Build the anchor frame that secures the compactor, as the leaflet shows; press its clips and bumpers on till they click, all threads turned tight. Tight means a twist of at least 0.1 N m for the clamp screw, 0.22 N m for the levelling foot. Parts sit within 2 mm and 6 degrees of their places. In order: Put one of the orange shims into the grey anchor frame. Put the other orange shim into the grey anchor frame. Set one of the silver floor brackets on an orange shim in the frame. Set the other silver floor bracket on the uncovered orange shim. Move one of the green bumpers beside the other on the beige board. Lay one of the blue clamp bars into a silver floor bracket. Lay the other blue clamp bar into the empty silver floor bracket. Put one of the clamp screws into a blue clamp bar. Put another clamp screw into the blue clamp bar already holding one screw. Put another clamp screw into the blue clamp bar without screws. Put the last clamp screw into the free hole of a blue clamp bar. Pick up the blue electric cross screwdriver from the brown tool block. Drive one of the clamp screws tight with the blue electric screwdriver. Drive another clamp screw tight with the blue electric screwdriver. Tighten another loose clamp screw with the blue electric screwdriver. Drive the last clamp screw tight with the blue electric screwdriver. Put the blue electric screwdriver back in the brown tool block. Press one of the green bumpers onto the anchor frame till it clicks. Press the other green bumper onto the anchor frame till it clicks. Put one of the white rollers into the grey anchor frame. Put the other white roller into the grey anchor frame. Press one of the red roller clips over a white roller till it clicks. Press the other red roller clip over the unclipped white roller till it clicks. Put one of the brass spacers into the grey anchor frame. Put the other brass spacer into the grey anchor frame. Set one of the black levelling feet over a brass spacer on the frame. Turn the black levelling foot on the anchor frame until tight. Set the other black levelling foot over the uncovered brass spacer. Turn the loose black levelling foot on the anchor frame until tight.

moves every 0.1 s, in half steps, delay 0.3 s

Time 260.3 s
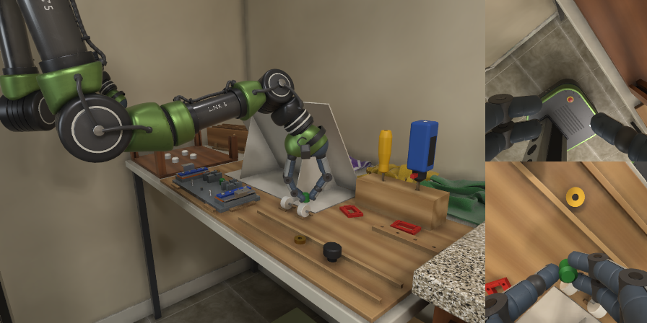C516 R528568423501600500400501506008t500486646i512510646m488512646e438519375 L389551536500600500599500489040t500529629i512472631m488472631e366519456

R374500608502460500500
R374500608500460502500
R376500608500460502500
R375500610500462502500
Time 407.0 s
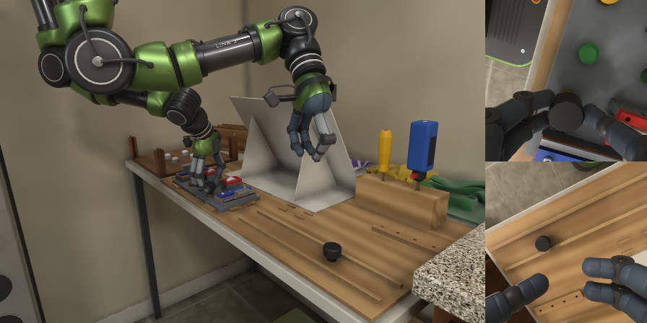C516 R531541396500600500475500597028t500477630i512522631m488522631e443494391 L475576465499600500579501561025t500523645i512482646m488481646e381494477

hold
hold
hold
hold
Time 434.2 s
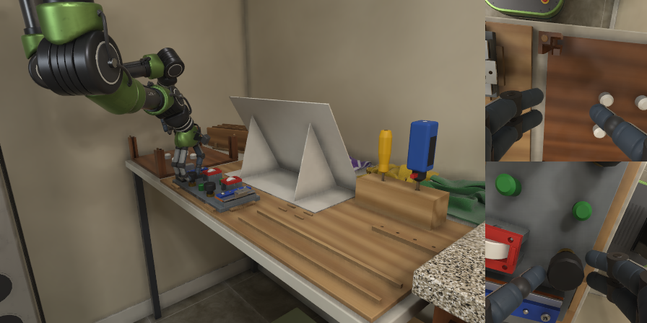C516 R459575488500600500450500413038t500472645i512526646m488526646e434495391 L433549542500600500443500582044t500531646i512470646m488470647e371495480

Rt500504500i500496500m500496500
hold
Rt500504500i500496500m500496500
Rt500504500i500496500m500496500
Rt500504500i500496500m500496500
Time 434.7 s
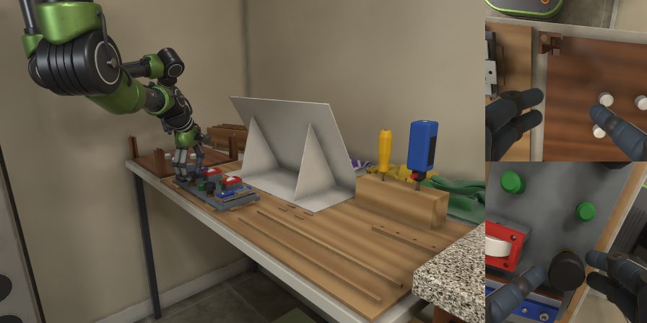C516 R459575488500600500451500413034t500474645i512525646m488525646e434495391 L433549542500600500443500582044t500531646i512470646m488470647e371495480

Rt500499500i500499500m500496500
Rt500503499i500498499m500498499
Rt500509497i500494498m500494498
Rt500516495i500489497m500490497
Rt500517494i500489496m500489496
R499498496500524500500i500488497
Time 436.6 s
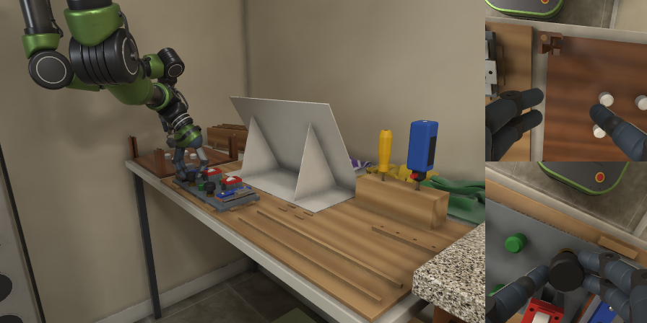C516 R459576488500600501420499559025t500477645i512519646m488519646e437491417 L433549542500600500443500582044t500531646i512470646m488470647e371495480

R496498497498620502500
R496498497498580502500
R496498497498542502500
hold
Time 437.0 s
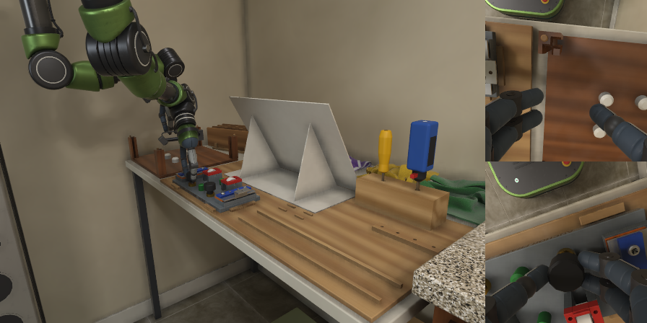C516 R459576488501600500480500598025t500477645i512519646m488519646e440487426 L433549542500600500443500582044t500531646i512470646m488470647e371495480

hold
hold
R498498498500500500500
hold
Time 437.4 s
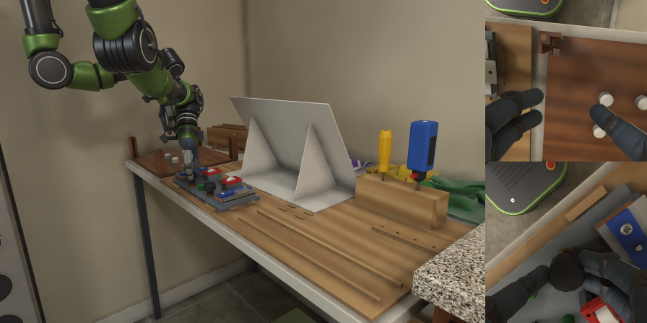C516 R459576488500600499498501600025t500478645i512520646m488520646e442486428 L433549542500600500443500582044t500531646i512470646m488470647e371495479

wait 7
Rt500508498i500494498m500495499
Rt500501500i500499500m500499500
Rt500498500i500501500m500501500
Rt500497500i500503500m500503500
Rt500497500i500504500m500504500
hold
Rt500499500i500504500
Rt500499500m500502500
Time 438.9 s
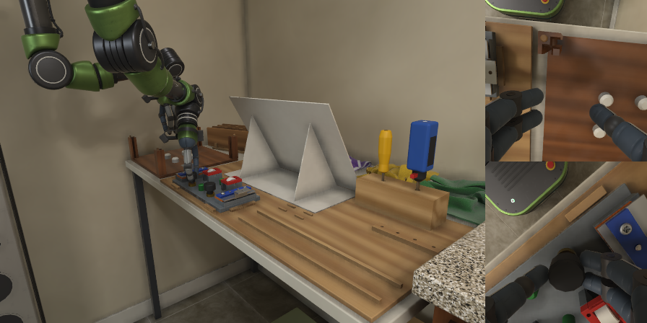C516 R459575488500600499498501600031t500475645i512522647m488522646e442486428 L433549542500600500443500582044t500531646i512470646m488470647e371495480

R500500498502478500500m500502500
R498500498502438500500t500499500
R498500498502400500500
R498498498500376500500m500501500
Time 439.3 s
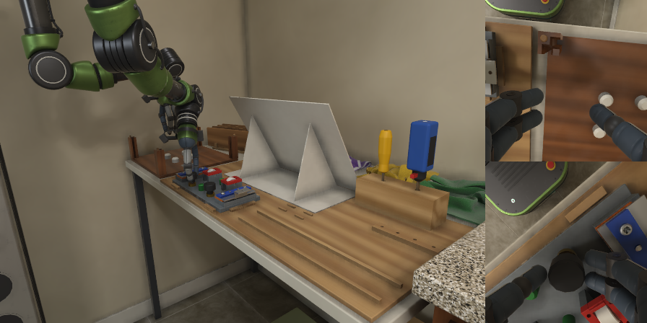C516 R459575488500600499497501600036t500473645i512526647m488525646e442486428 L433549542500600500443500582044t500531646i512470646m488470647e371495480

R498498498500366500500
R498498498500364500500
R499498496500362498500
R499498496500362498500
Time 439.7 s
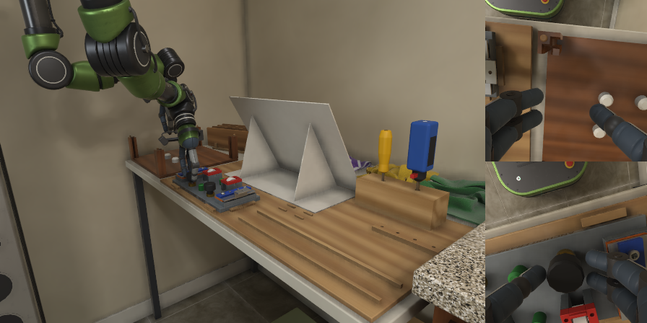C516 R458576488499600500442499582037t500472645i512527647m488527646e438489422 L433549542500600500443500582044t500531646i512470646m488470647e371495480

R499498496500362498500
R499498496500362498500
R501500496500362498500
R501500496502362498500
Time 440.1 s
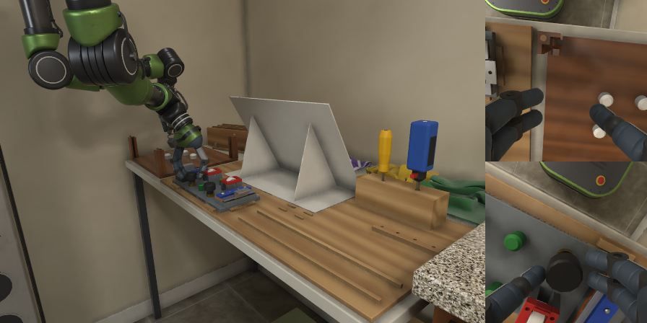C516 R458576488499600500402499520037t500472645i512527647m488527646e435493410 L433549542500600500443500582044t500531646i512470646m488470647e371495480

R501498496502366498500
R501498496502370500500
R502496498502386498500
R502498500504422499500
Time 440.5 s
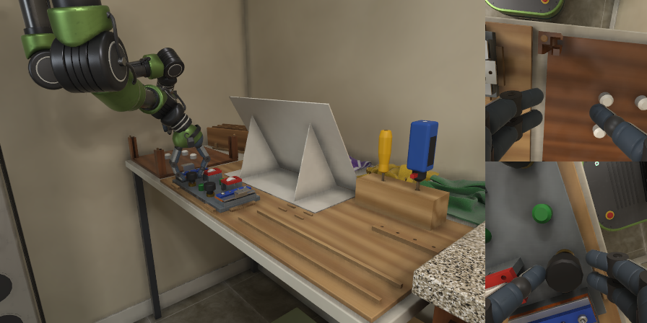C516 R458576488499600499414499448038t500472645i512527647m488527646e435495397 L433549542500600500443500582044t500531646i512470646m488470647e371495480

hold
hold
hold
hold
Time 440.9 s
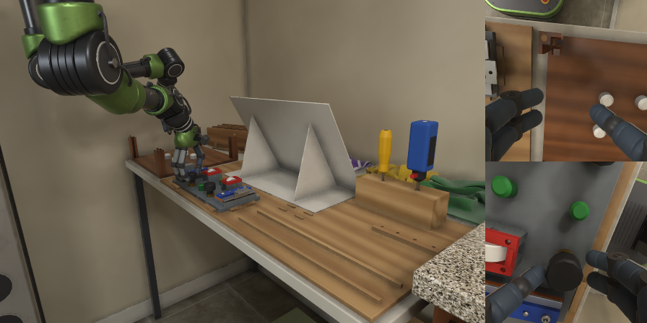C516 R458576488500600500449500414038t500472645i512527647m488527646e434495392 L433549542500600500443500582044t500531646i512470646m488470647e371495480

Rt500501500i500498500m500499500
Rt500504500i500495500m500496500
Rt500504500
Rt500504500i500495500m500496500
Rt500499500i500495500m500496500
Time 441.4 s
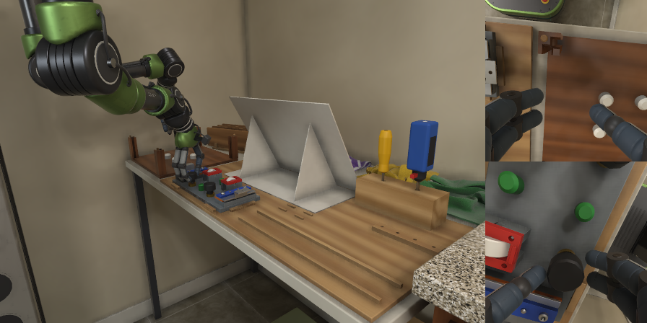C516 R458576488500600500451500413033t500474645i512524647m488525646e434495391 L433549542500600500443500582044t500531646i512470646m488470647e371495480

Rt500499500i500495500m500496500
Ri500499500m500496500
Ri500501500m500496500
R500498500m500496500
Rt500504499i500496499m500498499
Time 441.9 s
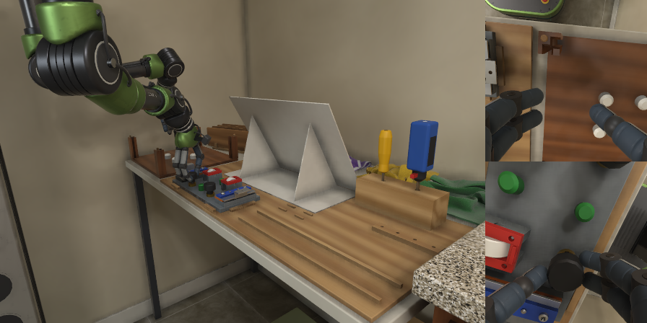C516 R458576488500600500451500413029t500474645i512520647m488520646e434495391 L433549542500600500443500582044t500531646i512470646m488470647e371495480

Rt500509498i500492498m500495498
Rt500508498
Rt500508498i500492498m500493498
R498498498500526500500t500509497i500491497m500492497
R498500498500562500500i500490497m500491497
R498500498500598500500t500510497
R498498498500622500500
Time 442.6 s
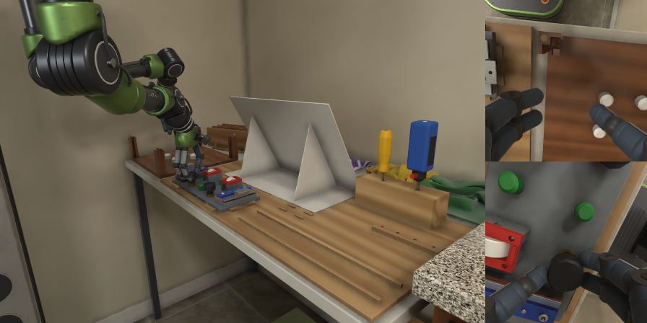C516 R458576488500600500449500414026t500476645i512519647m488519646e434495391 L433549542500600500443500582044t500531646i512470646m488470647e371495480

R500498498500634498500t500513496i500490497m500491497
R500498498500638498500t500514496i500489497m500490497
R500498498498640498500t500513496i500490497m500491497
R500498498498638498500t500511497i500491497m500492498
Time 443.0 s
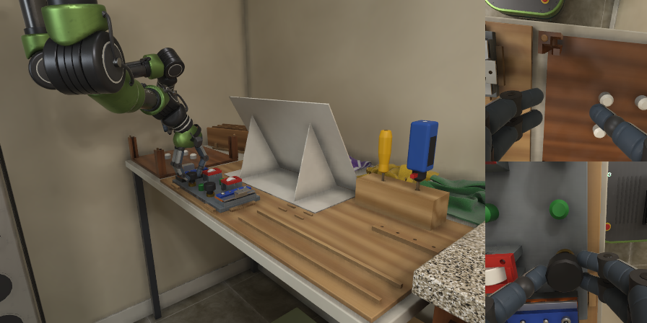C516 R458576488499600500411499455025t500476645i512518646m488518646e435495398 L433549542500600500443500582044t500531646i512470646m488470647e371495480

R500498498498638498500
R500498498498638500500
R500498498498638500500
R499498496498638500500
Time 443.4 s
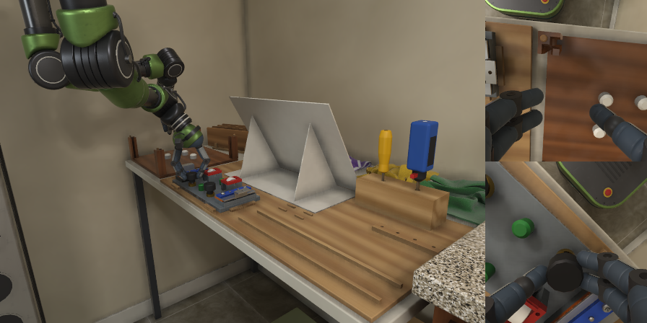C516 R458576488499600501404499528025t500476645i512518647m488518646e435492411 L433549542500600500443500582044t500531646i512470646m488470647e371495480

R499498496498638500500
R499498496498638500500
R499498496498616500500
R499498496498576500500t500513496i500489497m500490497
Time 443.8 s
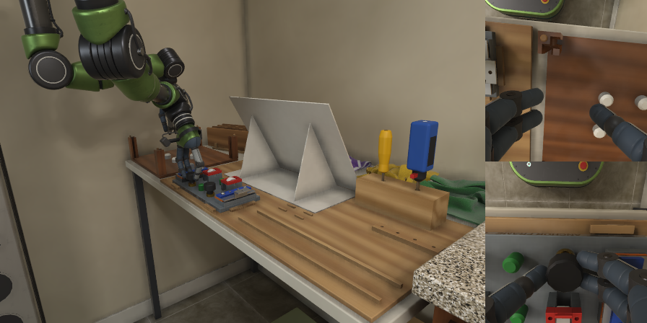C516 R459576488500600501449499586025t500476645i512518647m488518646e438488423 L433549542500600500443500582044t500531646i512470646m488470647e371495480

Rt500515495i500488496m500489496
Rt500515495i500487496m500488496
Ri500487495
hold
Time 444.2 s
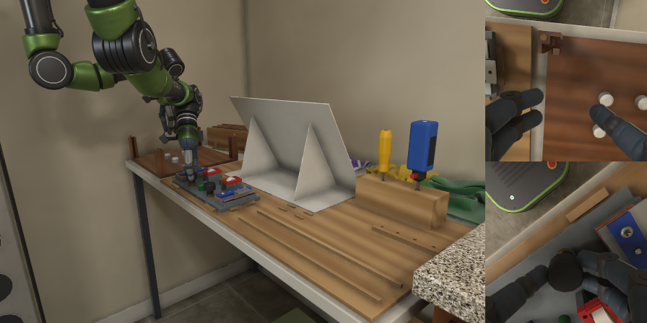C516 R459576488500600500497500600025t500476645i512519647m488518646e442486428 L433549542500600500443500582044t500531646i512470646m488470647e371495479

R498498498500500500500
hold
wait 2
Rt500513496i500489496m500490496
Rt500505499i500495499m500496499
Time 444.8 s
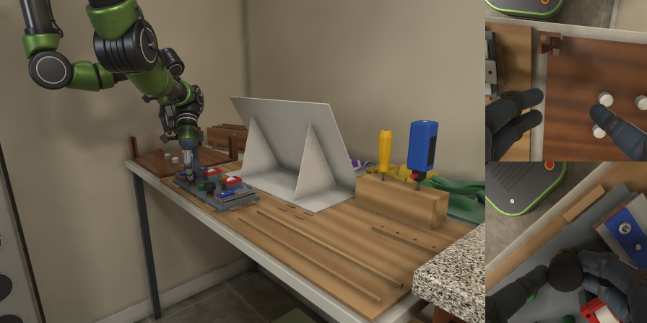C516 R459576488500600499500501600026t500476645i512519647m488519647e442486428 L433549542500600500443500582044t500531646i512470646m488470647e371495479

Rt500499500i500501500m500501500
Rt500498500i500502500m500502500
Rt500497500i500503500m500503500
Rt500496500i500503500m500503500
Rt500497500i500503500m500503500
Rt500501500
R500500498500496500500t500501500i500504500m500504500
R500500498502466500500
R498500498502424500500
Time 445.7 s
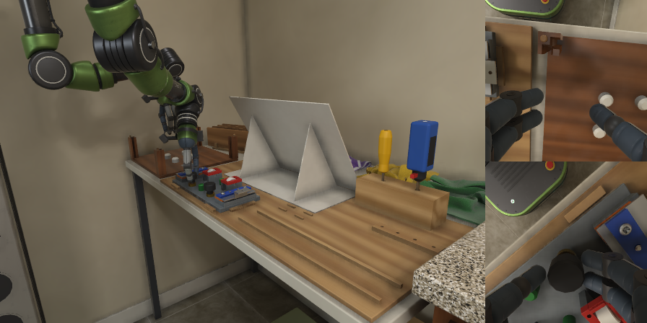C516 R458576488500600499499501600035t500472645i512524647m488524647e442486428 L433549542500600500443500582044t500531646i512470646m488470647e371495480

R498498498502390500500
R498498498500370500500
R499498496500364500500
R499498496498362500500
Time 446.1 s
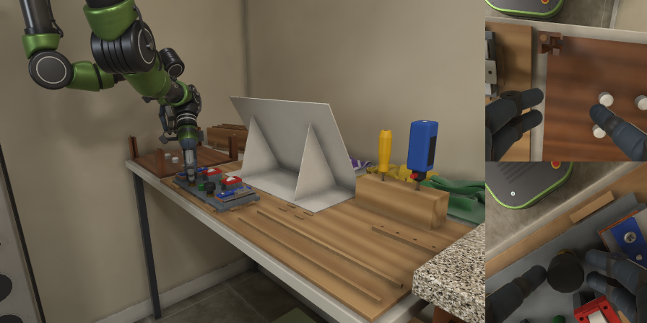C516 R459576488500600500470499595037t500473645i512527647m488527647e440487426 L433549542500600500443500582044t500531646i512470646m488470647e371495480

R499498496500362498500
R499498496500362498500
R499498496500362498500
R501498496500362498500
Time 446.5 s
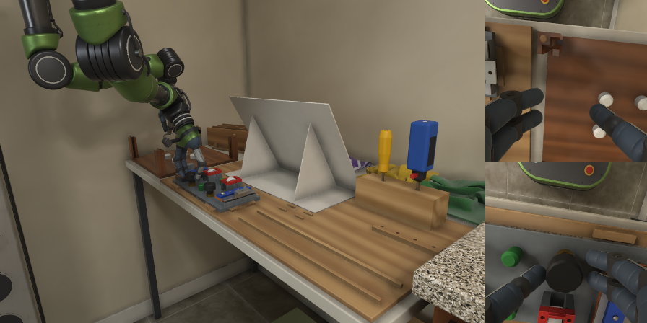C516 R458576488499600500413499550037t500473645i512527647m488527647e436491416 L433549542500600500443500582044t500531646i512470646m488470647e371495480

R501498496502362498500
R501498496502364500500
R501498496502368500500
R500498498502372498500
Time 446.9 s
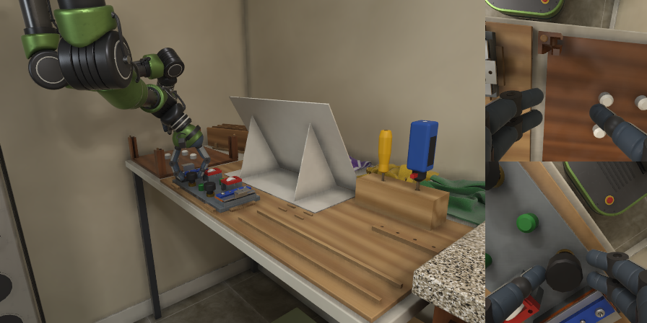C516 R458576488499600499403499477037t500473645i512527647m488527647e435494402 L433549542500600500443500582044t500531646i512470646m488470647e371495480

R502498500504396499500t500499501
R502496500505434497500
R502496502504468499500
hold
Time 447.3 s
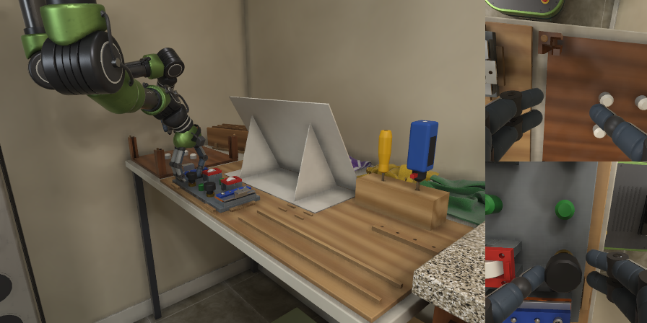C516 R458576488499600499439498420038t500472645i512527647m488527647e434495393 L433549542500600500443500582044t500531646i512470646m488470647e371495480

hold
R498500498
hold
hold
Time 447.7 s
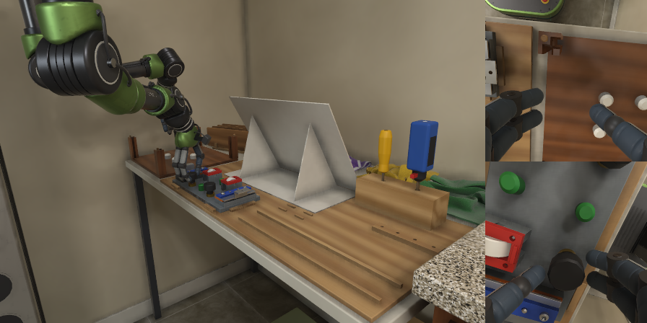C516 R458575488500600500451500413038t500471646i512527647m488527647e434495391 L433549542500600500443500582044t500531646i512470646m488470647e371495480

hold
R499500496
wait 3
Rt500506500i500495500m500495500
Ri500494500
Rt500507500i500494500m500495500
Rt500501499i500494500m500494500
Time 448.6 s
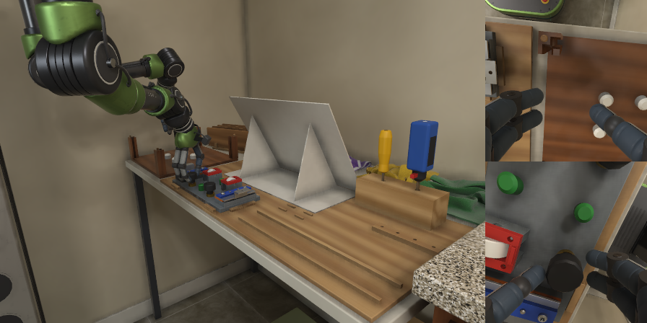C516 R458576488500600500451500413036t500473646i512526647m488526647e434495391 L433549542500600500443500582044t500531646i512470646m488470647e371495480

Ri500494500m500495500
Ri500498500m500494500
Rt500509497i500496498m500497498
Rt500516495i500492496m500493497
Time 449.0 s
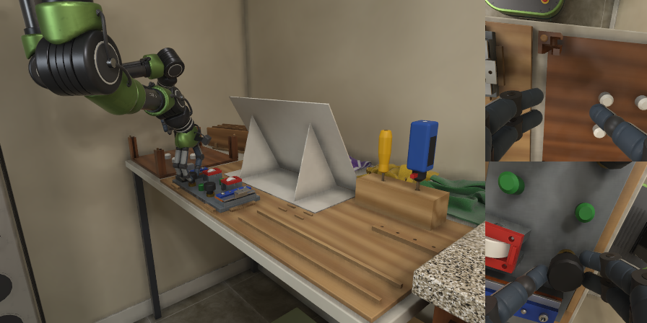C516 R458576488500600500451500413028t500475646i512520647m488520647e434495391 L433549542500600500443500582044t500531646i512470646m488470647e371495480

R500500498498506500500t500521493i500488495m500490496
R498498498498536500500m500489496
R499498496498570500500t500518494
R499498496500604500500
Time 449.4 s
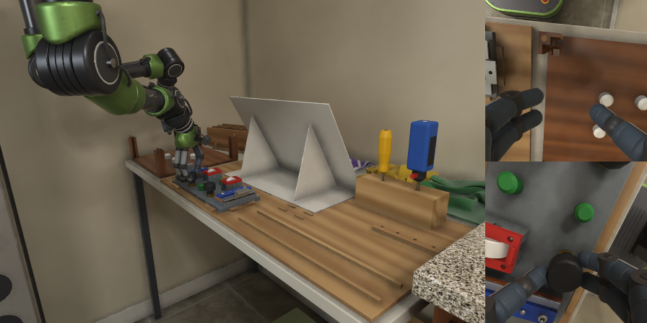C516 R459576488500600500451500413025t500477645i512519646m488519646e434495391 L433549542500600500443500582044t500531646i512470646m488470647e371495480

R499498496500624498500
R499498496500634498500
R499498496500638498500
R498498498500640498500
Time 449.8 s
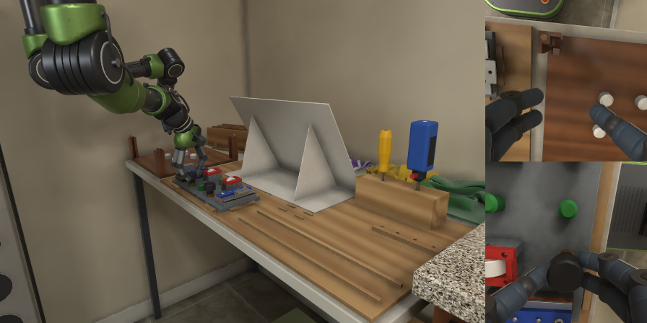C516 R459576488499600499418499443025t500477645i512519646m488519646e435495396 L433549542500600500443500582044t500531646i512470646m488470647e371495480

R498498498498640498500
R498498498498640498500
R499498496498640500500
R499498496498640500500
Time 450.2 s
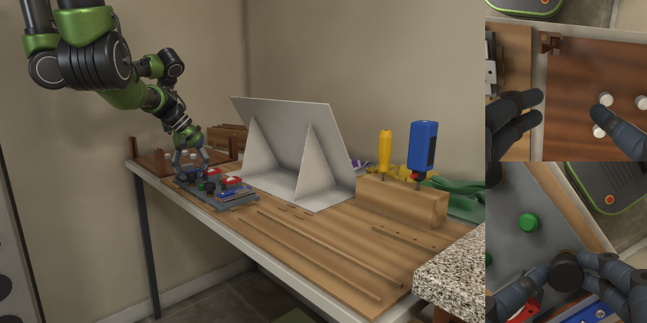C516 R459576488499600501401499513025t500477645i512519646m488519646e435493408 L433549542500600500443500582044t500531646i512470646m488470647e371495480

R498498498498640500500
R498498498496638499500
R498498498498636500500
R499498496498608502500
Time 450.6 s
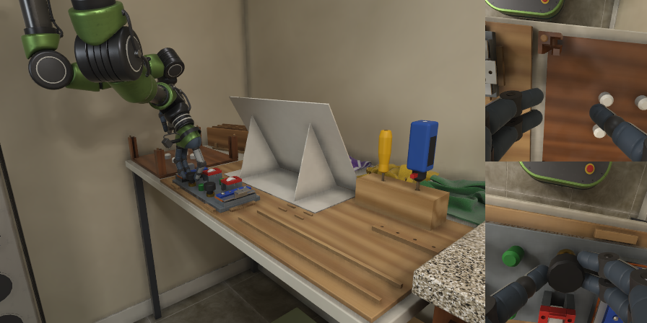C516 R459576488500600501437499577025t500477645i512519646m488519646e438489421 L433549542500600500443500582044t500531646i512470646m488470647e371495480

R499498496498568502500
hold
hold
hold
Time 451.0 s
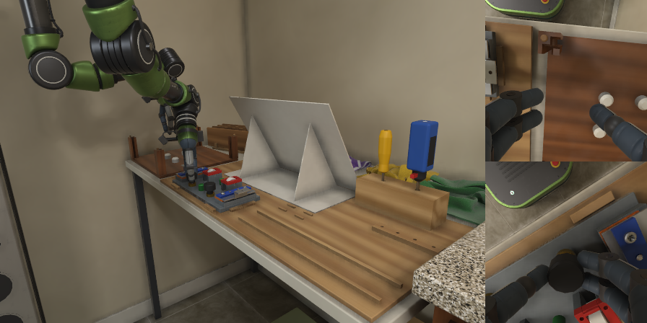C516 R459576488500600500494500600025t500478645i512519646m488519646e441486427 L433549542500600500443500582044t500531646i512470646m488470647e371495480

hold
Rt500511497i500491498m500491498
Rt500502499i500498499m500498499
Rt500499500i500501500m500501500
R498498498t500498500i500502500m500502500
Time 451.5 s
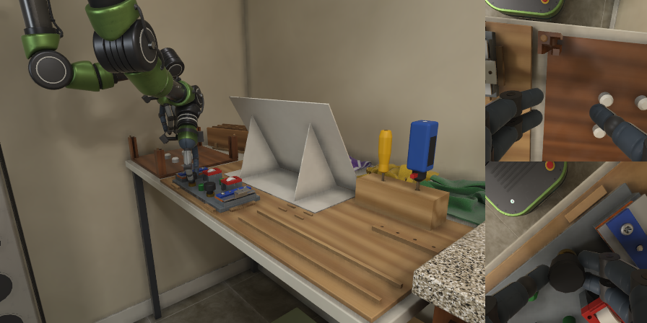C516 R459576488500600500499500600027t500476645i512521647m488521647e442486428 L433549542500600500443500582044t500531646i512470646m488470647e371495479

Rt500497500i500503500m500503500
Rt500496500i500505500m500505500
Ri500505500m500505500
hold
R500498498500488500500
R500498498502450500500
R498500498502410500500
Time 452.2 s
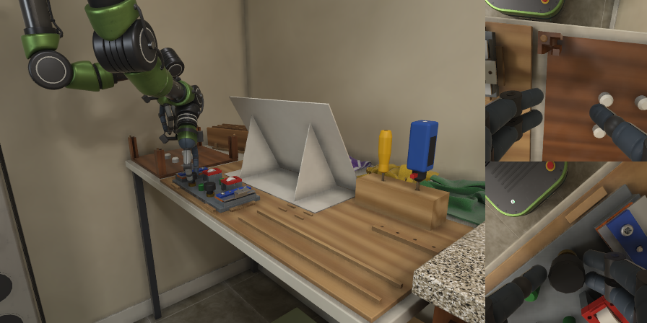C516 R458576488500600499498501600037t500472645i512526647m488526647e442486428 L433549542500600500443500582044t500531646i512470646m488470647e371495480

R498500498502382500500
R497498495500368498500
R499498496500364498500
R499498496500362498500
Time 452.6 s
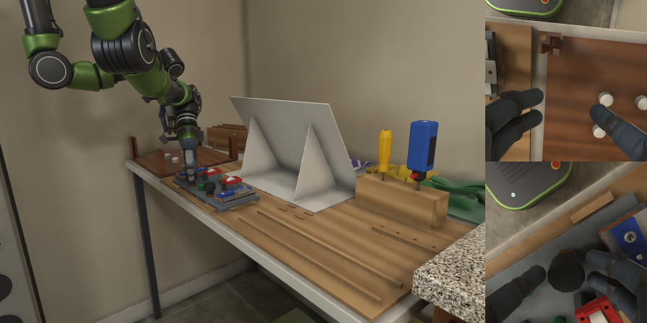C516 R459576488499600500471499596038t500472645i512527647m488527647e440488425 L433549542500600500443500582044t500531646i512470646m488470647e371495480

R501498496500362498500
R501498496500362498500
R501498496500362498500
R501498496500362498500
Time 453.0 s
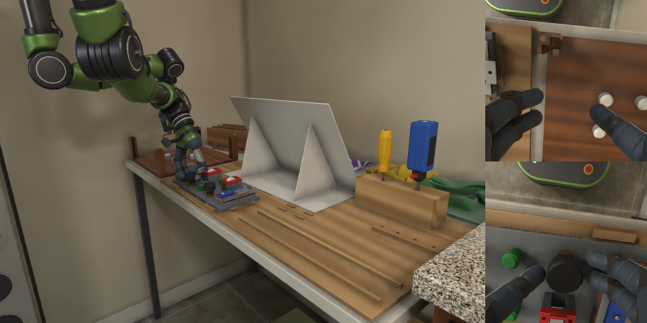C516 R458576488499600500414499552038t500472645i512527647m488527647e436491414 L433549542500600500443500582044t500531646i512470646m488470647e371495480

R499498496500362498500
R501498496502364498500
R501498496502372500500
R500498498502380500500
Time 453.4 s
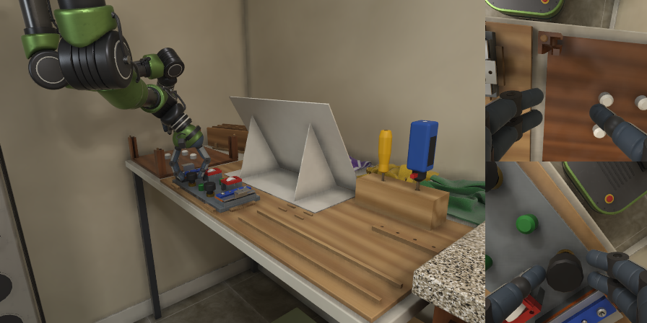C516 R458576488499600499402499480038t500472645i512527647m488527647e435494401 L433549542500600500443500582044t500531646i512470646m488470647e371495480

R502498500502410498500
hold
hold
R500498498502492500500
